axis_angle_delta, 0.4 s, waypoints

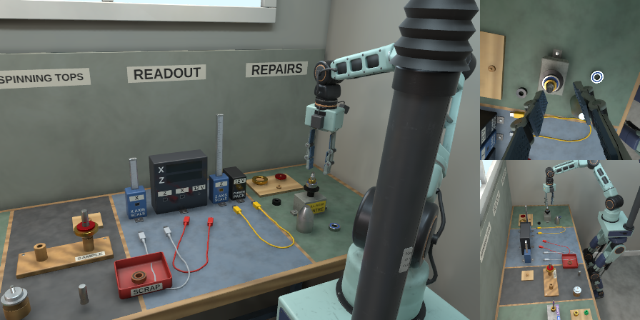R 534 -221 171, 1 0 -100, -90 -44 0, 47. Base. Camera -348 456 621, 84 -39 -38, -41 -91 3

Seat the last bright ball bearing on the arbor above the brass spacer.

position: -7.6 -0.8 -3.2; rotation: 0.00 0.02 1.00 34.9; gripper: 5.5
base: 0.0 0.0 0.0
